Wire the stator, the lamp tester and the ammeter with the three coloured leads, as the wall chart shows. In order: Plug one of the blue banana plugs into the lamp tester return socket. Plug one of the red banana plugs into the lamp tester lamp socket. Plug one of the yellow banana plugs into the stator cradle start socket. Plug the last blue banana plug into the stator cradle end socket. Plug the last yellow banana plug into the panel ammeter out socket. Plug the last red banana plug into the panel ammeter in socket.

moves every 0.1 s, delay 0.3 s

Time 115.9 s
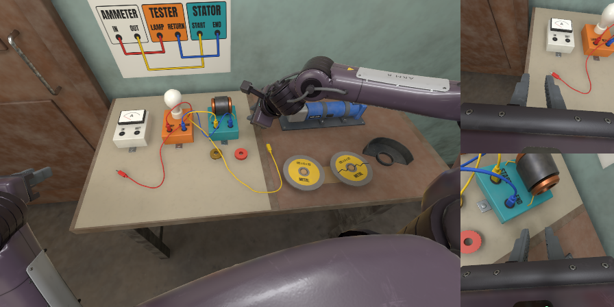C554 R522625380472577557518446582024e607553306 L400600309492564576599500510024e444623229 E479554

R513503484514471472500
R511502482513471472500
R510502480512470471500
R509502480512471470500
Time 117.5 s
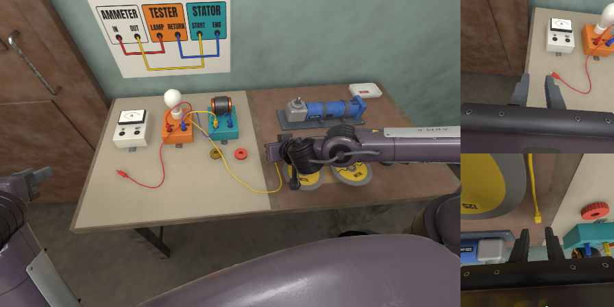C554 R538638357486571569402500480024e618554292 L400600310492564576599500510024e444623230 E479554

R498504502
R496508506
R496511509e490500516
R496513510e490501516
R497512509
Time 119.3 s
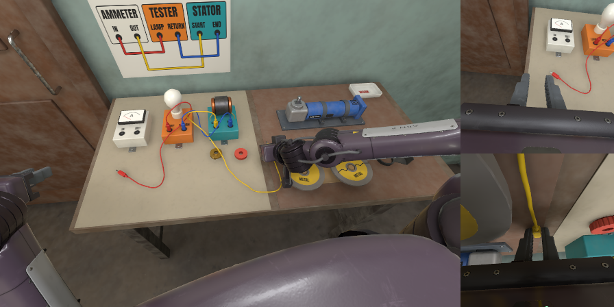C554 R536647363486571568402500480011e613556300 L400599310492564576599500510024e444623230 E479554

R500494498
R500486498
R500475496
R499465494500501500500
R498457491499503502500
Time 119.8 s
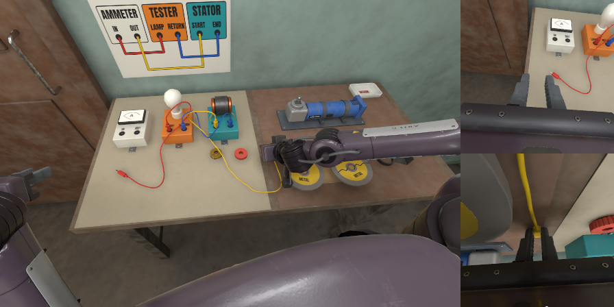C554 R536646363486572568402500480011e614555298 L400599310492564576599500510024e444623230 E479554

R496452489498504505500
R495451487498507508500
R494451486498509510500
R490452487497511512500
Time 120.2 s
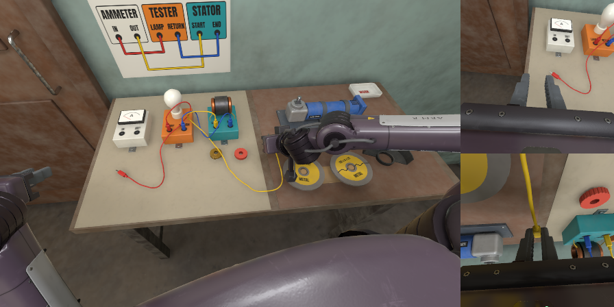C554 R535629360485572568402497482011e618552293 L400599310492564576599500510024e444623230 E479554

R487452489496513514500
R481454494495515516500
R475457499495516517500e476479531
R470461501495515516500
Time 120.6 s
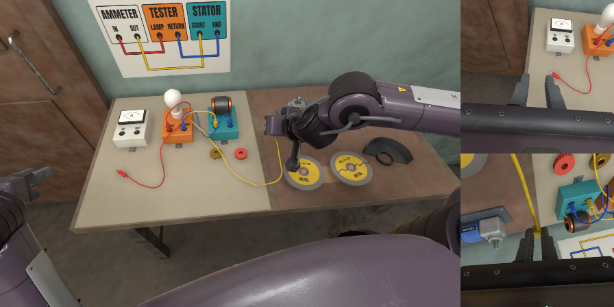C554 R531608355482571568402479497011e616549295 L400599310492564576599500510024e444623230 E479554

R468464500495515516500e470472529
R468467495495514516500e471466521
R469467489495514515500e472459514
R471467482495514516500e473455505
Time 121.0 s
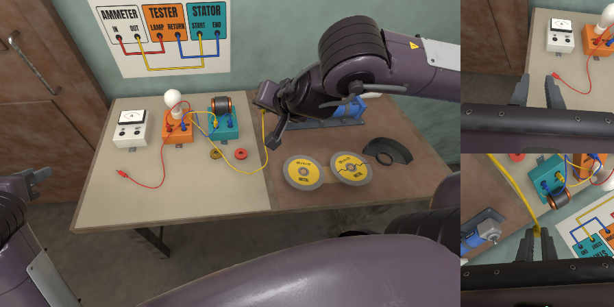C554 R522592354480572567411459518011e609542304 L400600310492564576599500510024e444623230 E479554

R470467477494514517500e474453498
R468470474493515517500e470451493
R465473473493516517500e466450488
R460479475493516518500e462452484
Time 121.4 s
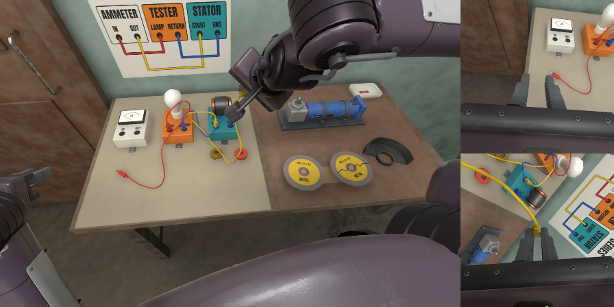C554 R509577350477571566429441539011e597524310 L400600309492564576599500510024e444623229 E479554

R456485478493515518500e458458484
R452493484493515517500e454472493
R451501489492515517500e451488503
R449509494492516518500e450498509
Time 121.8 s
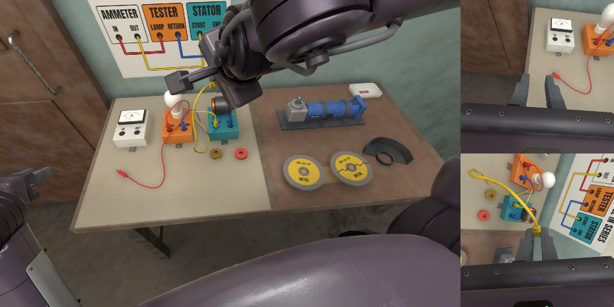C554 R491565338473571565463430561011e577498304 L400600310492564576599500510024e444623230 E479554

R450514498492516519500e450504511
R451520502491516519500e452511513
R452524506491517519500e455517513
R456530511491517519500e459524514
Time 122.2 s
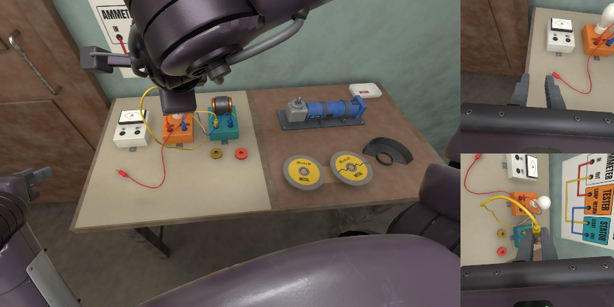C554 R468567335470572563498433575011e554494306 L400600310492564576599499510024e444623230 E479554

R459534515490517519500e465531518
R464538519490517519500e472539522
R471541523490517519500e477541520
R476542526490517518500e483540517
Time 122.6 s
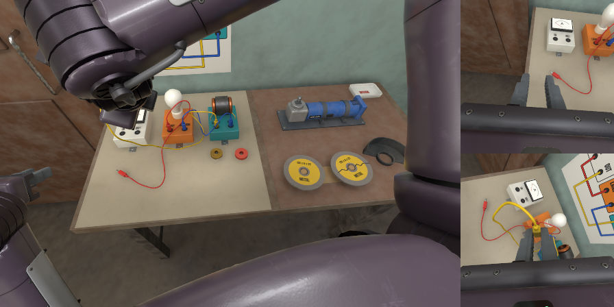C554 R447579339466572561536450579011e536504312 L400600310492564576599499510024e444623230 E479554

R479541528490516517500e488540515
R483541530491514515500e490538512
R486540532493512513500e491538510
R488540534494509510500e491536507
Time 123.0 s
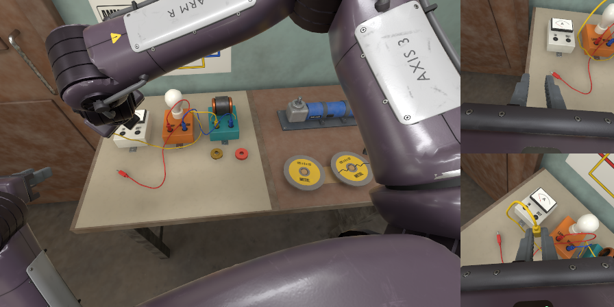C554 R433598349463572559566476571011e527522319 L400600309492564576599499510024e445624229 E479554

R492540533496506507500e491534504
R495537527498504504500e491531501
R497533519499502502500e491527499
R500524511e495522500
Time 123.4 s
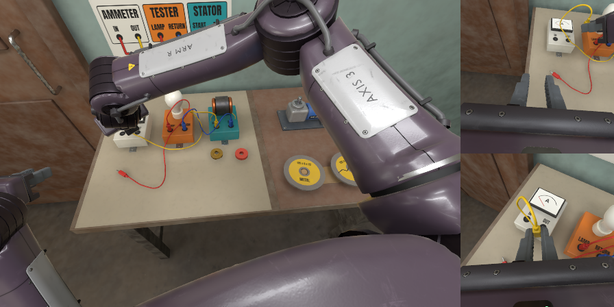C554 R426614361461572558579495561011e523533321 L400600309492564576599499510024e445623229 E479554

R502516505e498518501
R503507503
hold
hold
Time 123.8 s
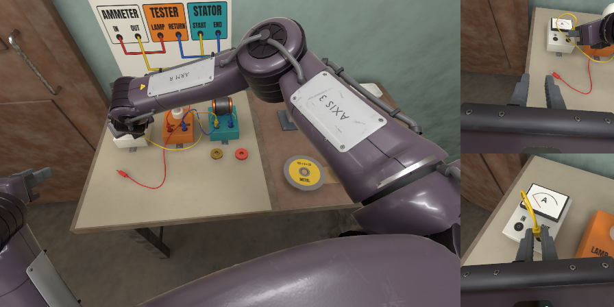C554 R424629370460571557582499558011e520546322 L400600309493564576599499510024e445623229 E479554

hold
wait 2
R503499500
R504500500
hold
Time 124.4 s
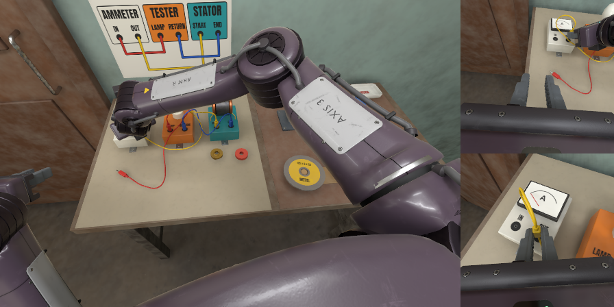C554 R424630371460571557582499558011e520547322 L400600309493564576599499510024e445624229 E479554

hold
R502500500
R502501500
R501500499
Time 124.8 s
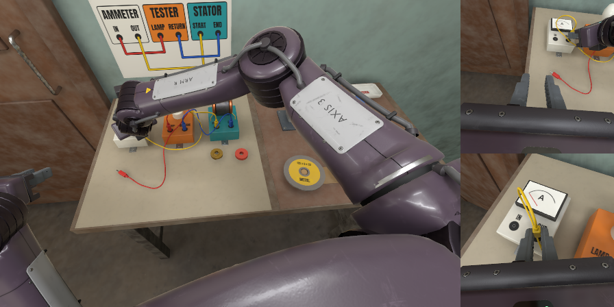C554 R424631371460571557582499558011e520547322 L400600309493564576599499510024e445624229 E479554

R499500497
R497499494
R497499493
R497499494
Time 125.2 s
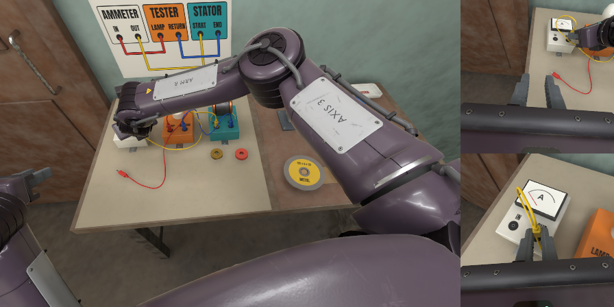C554 R424631371460571557581499558011e520547322 L400600309492564576599499510024e445623229 E479554

R497499494
R498499495
R499499497
R501498500
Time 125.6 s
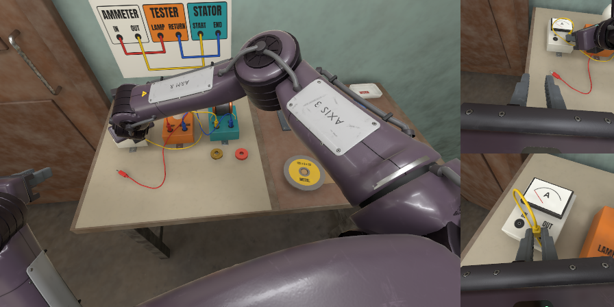C554 R422631369460571557582499558011e519548321 L400600309492564576599499510024e445624229 E479554

R503497502
R506497505
R508497507
R507497506
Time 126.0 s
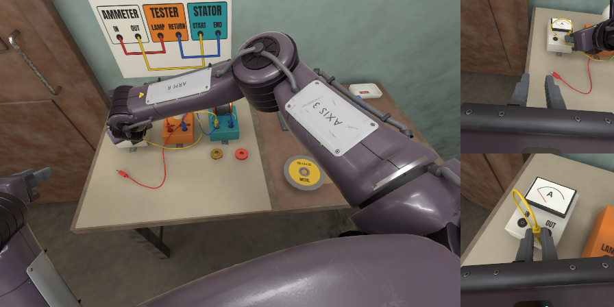C554 R422631368460571557582499558011e518548321 L400600309493564576599499510024e445624229 E479554

R505497504
hold
hold
hold
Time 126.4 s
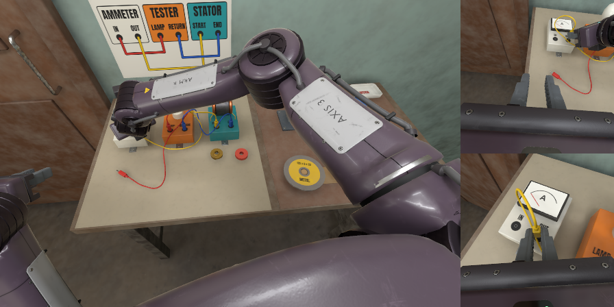C554 R424630371460571557582499558011e520547322 L400600309492564576599499510024e445623229 E479554

hold
R505501499
R508503498
R508503497
R506501497e501500501
R502500495e497499499
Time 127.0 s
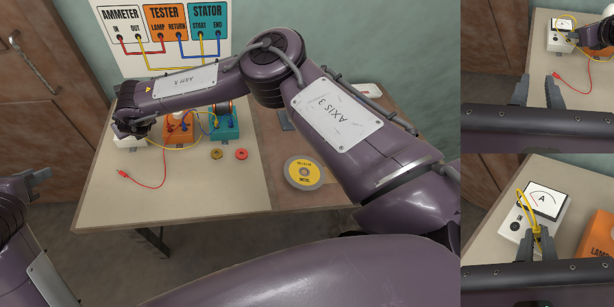C554 R425630371460571557582499558011e521547322 L400600309493564576599499510024e445624229 E479554

R499499494
R497499493
R495499492
R494499493
